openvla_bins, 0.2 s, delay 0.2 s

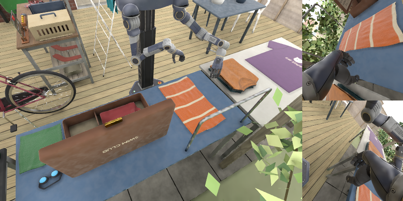R 233 -354 1433, 11 67 73, 85 -44 28, 42, tips 15 19 124, 21 75 125, 4 76 125, -13 75 122, -28 77 109. L 508 -216 1334, 5 69 72, 44 -66 61, 42, tips 15 -19 125, 21 -75 125, 4 -75 125, -13 -76 122, -27 -78 109. Base. Camera 1806, 2 -61 -79

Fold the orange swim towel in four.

137 122 136 122 108 108 111 128 128 128 128 128 128 128 128 128 128 128 128 128 128 128 133 131 128 128 143 139 111 128 128 128 128 128 128 128 128 128 128 128 128 128 128 128 128 128 128
